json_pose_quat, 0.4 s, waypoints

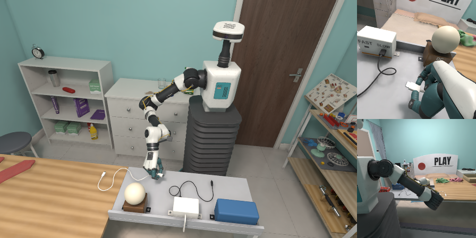R 429 -364 53, 15 35 -93, 92 -40 0, 5, tips 18 32 106, 18 60 108, 7 45 63, -10 43 56, -22 42 51. Base. Camera 1101 -354 842, -84 8 -54, 6 100 6
{"arm": {"position": [0.429, -0.364, 0.053], "rotation": [0.104, -0.820, -0.539, -0.163], "gripper": 0.005, "thumb": [0.018, 0.032, 0.106], "index": [0.018, 0.060, 0.108], "middle": [0.007, 0.045, 0.063], "ring": [-0.010, 0.043, 0.056], "little": [-0.022, 0.042, 0.051]}, "base": [0.000, 0.000, 0.000]}

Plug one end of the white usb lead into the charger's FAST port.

{"arm": {"position": [0.429, -0.364, 0.054], "rotation": [0.103, -0.821, -0.539, -0.161], "gripper": 0.000, "thumb": [0.018, 0.036, 0.104], "index": [0.019, 0.055, 0.105], "middle": [0.007, 0.044, 0.063], "ring": [-0.010, 0.041, 0.057], "little": [-0.021, 0.041, 0.051]}, "base": [0.001, 0.042, -0.006]}
